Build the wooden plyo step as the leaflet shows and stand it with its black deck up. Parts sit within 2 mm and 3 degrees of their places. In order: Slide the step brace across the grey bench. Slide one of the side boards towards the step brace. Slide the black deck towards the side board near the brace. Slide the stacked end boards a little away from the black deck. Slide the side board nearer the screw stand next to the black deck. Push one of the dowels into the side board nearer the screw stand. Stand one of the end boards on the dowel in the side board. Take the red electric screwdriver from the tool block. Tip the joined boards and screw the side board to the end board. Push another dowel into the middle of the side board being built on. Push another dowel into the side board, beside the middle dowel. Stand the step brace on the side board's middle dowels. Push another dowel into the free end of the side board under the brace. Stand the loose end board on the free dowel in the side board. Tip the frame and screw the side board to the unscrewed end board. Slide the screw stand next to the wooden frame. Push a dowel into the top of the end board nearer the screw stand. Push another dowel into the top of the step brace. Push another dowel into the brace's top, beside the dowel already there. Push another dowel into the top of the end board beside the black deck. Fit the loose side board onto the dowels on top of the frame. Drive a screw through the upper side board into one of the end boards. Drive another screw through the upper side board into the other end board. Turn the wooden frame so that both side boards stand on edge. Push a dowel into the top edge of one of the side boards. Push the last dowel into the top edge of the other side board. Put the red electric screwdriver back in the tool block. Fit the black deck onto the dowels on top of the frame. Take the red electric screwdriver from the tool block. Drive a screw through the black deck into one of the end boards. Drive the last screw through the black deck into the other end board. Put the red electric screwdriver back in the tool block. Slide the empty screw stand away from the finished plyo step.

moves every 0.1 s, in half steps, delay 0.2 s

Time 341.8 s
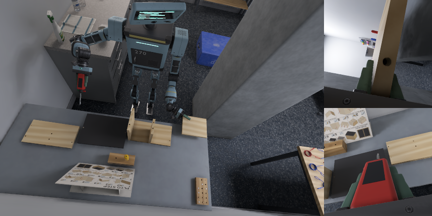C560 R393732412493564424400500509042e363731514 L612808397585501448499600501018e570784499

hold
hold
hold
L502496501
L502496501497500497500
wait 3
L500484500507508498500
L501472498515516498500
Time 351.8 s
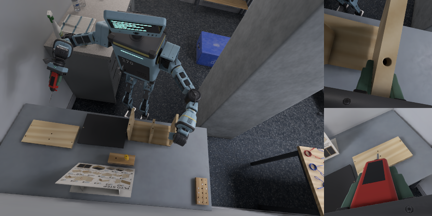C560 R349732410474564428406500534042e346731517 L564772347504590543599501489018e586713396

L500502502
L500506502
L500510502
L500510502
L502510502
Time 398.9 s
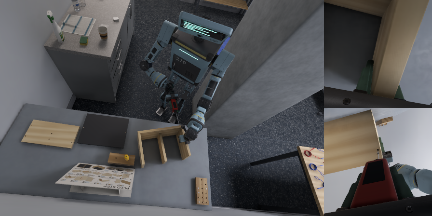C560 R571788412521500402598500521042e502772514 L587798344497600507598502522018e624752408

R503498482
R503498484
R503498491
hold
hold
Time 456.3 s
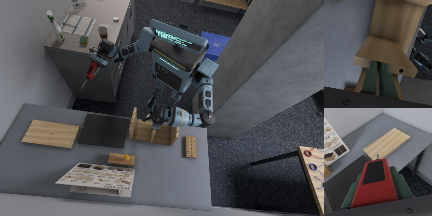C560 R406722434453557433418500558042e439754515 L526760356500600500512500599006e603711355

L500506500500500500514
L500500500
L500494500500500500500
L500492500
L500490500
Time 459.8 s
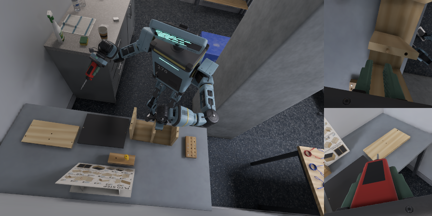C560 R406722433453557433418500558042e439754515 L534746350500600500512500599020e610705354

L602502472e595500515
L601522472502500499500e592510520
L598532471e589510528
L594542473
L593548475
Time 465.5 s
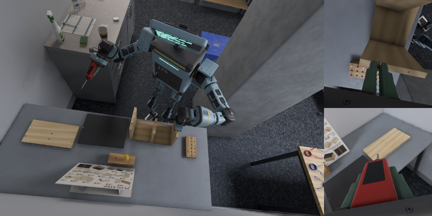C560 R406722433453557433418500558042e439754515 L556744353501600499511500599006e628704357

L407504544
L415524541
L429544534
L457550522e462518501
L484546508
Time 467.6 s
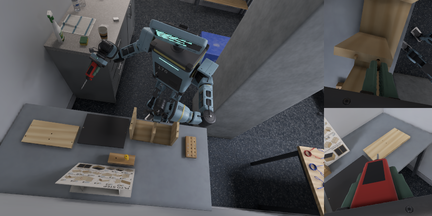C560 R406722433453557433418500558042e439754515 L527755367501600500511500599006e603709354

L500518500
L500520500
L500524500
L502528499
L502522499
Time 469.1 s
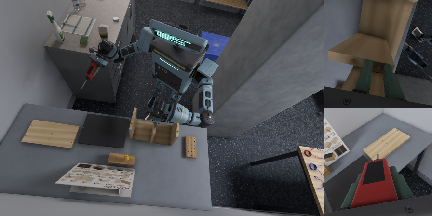C560 R406722433453557433418500558042e439754515 L527760367500600500511500599020e603711355

L501474497
L499478492
L498486482
L500496481
L500504489
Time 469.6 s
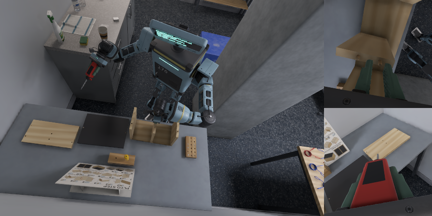C560 R406722434453557433418500558042e439754515 L527754365500600500511500599020e603709354

L501512496
L500520500
L500524500
L500524500
L500528500
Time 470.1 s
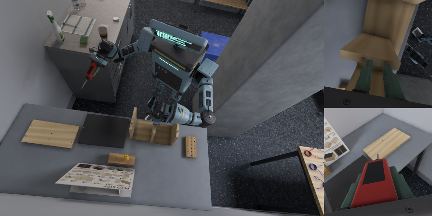C560 R406722433453557433418500558042e439754515 L527757364500600500511500599021e603711355

L499538498e501510502
L499538498
hold
L502530499
L502518499
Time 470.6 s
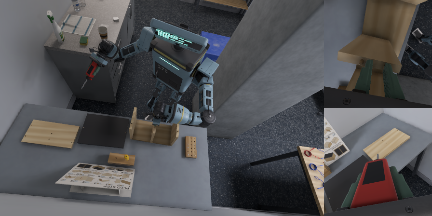C560 R406723434453557433418500558042e439754515 L527759364500600500511500599020e603710355

L502502499
L502478499
L500458500
L500454500
L501470502
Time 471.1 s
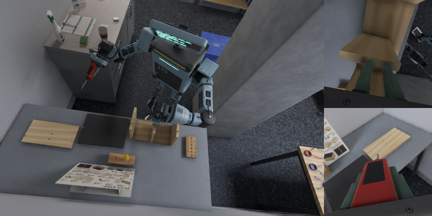C560 R406722433453557433418500558042e439754515 L527754364500600500511500599020e603709354

L500488500
hold
hold
L500500500
L511494496
L529484487
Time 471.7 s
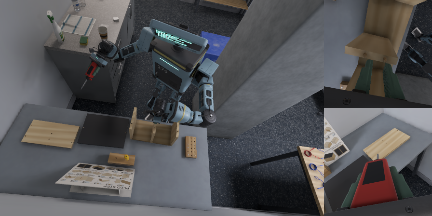C560 R406722433453557433418500558042e439754515 L527750364500600500511500599020e603707354

L553474475
L573470467
L586478461
L591494459e591492512
L593512458502500499500
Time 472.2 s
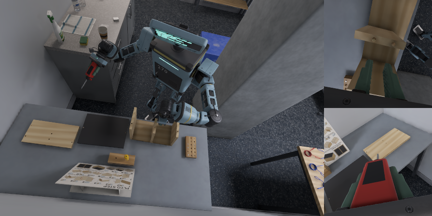C560 R406722433453557433418500558042e439754515 L537745359500600499511500599020e613705354

L591528459
L588540460
L588548460
L582554462
L579558465
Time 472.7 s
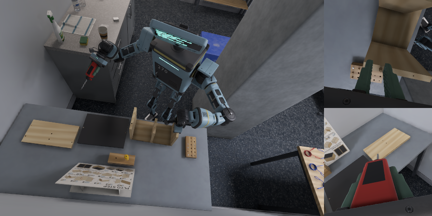C560 R406722433453557433418500558042e439754515 L565751346500600500511500599020e642707362

L575564467500502500500
L571570468
L566574470
L562580471
L558582473
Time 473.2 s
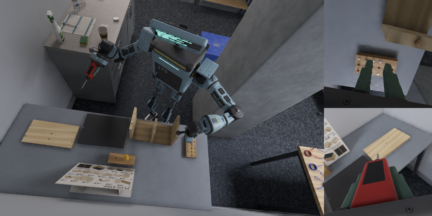C560 R406722433453557433418500558042e439754515 L585768336500600500512500599020e656710370

L555586476
L548584479
L540586481e497512499
L528578488
L513558493
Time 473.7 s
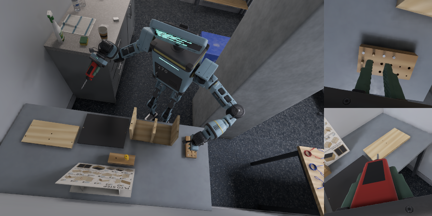C560 R406722433453557433418500558042e439754515 L599789330500600500512500599020e660713373

L506536498
hold
hold
L500500500
hold
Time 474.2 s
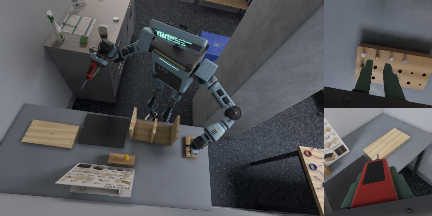C560 R406722433453557433418500558042e439754515 L603803328500600500512500599020e658716372

L498508501
L496522499
L495532498501500497500
L497534497
L497530499
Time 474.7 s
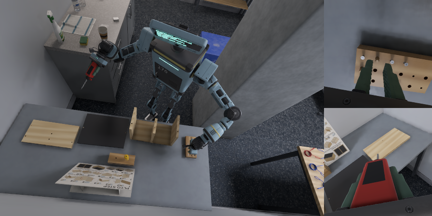C560 R406722433453557433418500558042e439754515 L602807328501600500511500599020e656718371

L500526500
L500518500
hold
hold
hold
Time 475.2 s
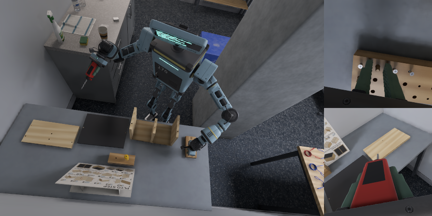C560 R406722433453557433418500558042e439754515 L602813328501600500511499599020e654720370

L502500499500500500480
hold
hold
hold
L500490500
L500476500
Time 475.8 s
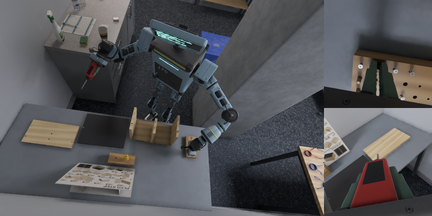C560 R406722433453557433418500558042e439754515 L602813328501600500511500599006e654720370

L497460499
L496450499
L475450490
L440458475
L416466466e438506465
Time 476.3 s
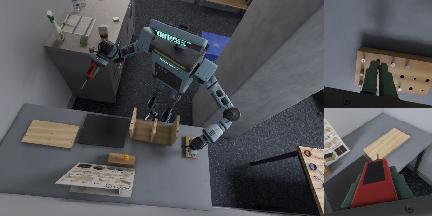C560 R406722433453557433418500558042e439754515 L601804327501600500511500599006e655717370

L409470465e429506462
L406468470498500501500e428506466
L406468481e427506469
L406460491e431498474
L407462508
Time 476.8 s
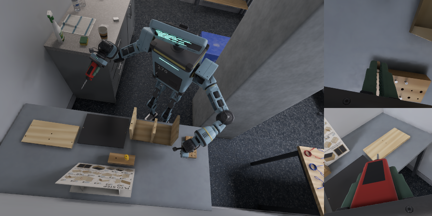C560 R406723433453557433418500558042e439754515 L580795320501600501512499599006e640719362

L408458516
L409456520
L411456523
L409454526
L409456526e429482491
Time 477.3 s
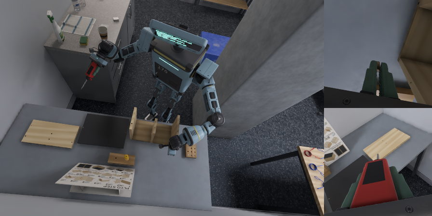C560 R406722433453557433418500558042e439754515 L552783322500600500512500599006e618717356

L411456523498500501500e428480496
L411456525e425482499
L411456525e421482505
L411456525e418480508
L409452524e416476513
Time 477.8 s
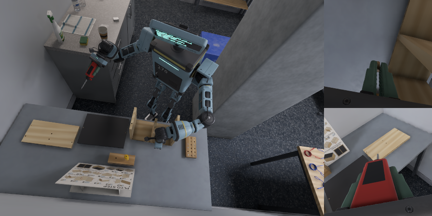C560 R406722433453557433418500558042e439754515 L529771329500600500512500599006e602713355

L412458527e416478520
L410454528499500503500e414474527
L413454531
L415454535
L426456548
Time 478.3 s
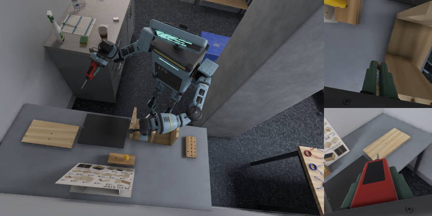C560 R406722433453557433418500558042e439754515 L502758337500600500512500599006e573706362

L443458565
L457466577
L471478585
L482500568e493498505
L492526537
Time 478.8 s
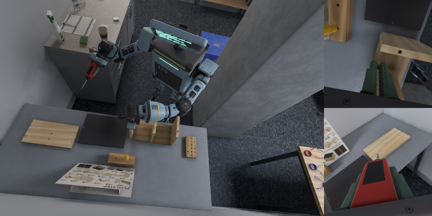C560 R406722433453557433418500558042e439754515 L486748352500600500512500599006e561701368

L498530511
L499516503
hold
hold
hold
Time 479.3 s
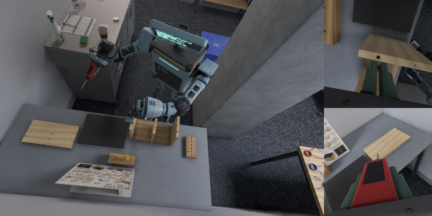C560 R406722433453557433418500558042e439754515 L484751362500600500512500599006e560703369

L502508499
L502514499
L502516499
L500512500
hold
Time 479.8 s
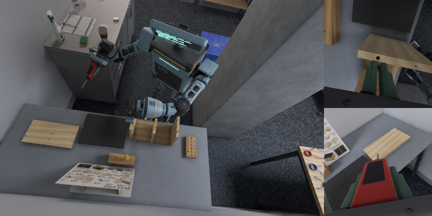C560 R406722433453557433418500558042e439754515 L484753362500600500512500599006e561704369

hold
hold
L501506502
L501510502
L500512500
L500512500
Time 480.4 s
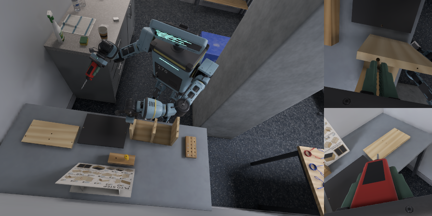C560 R406722433453557433418500558042e439754515 L484755362500600500512500599006e561706369

L500516500
L502520499
L503526501
L503528501
L503526501
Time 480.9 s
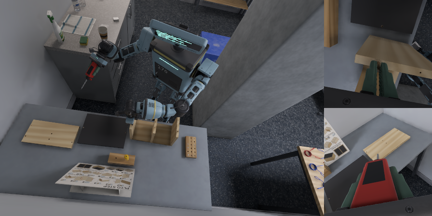C560 R406722433453557433418500558042e439754515 L483759362499600500512500599006e561708369

hold
hold
hold
L503510501499500498514
L501502502
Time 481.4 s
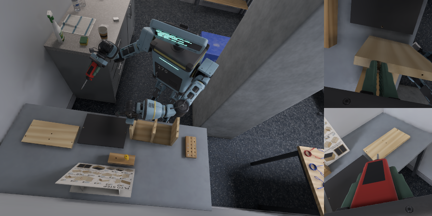C560 R406723434453557433418500558042e439754515 L483760362499600500512500599007e561708369

L500498500
L500490500
L501490502
L500486500
L499478498
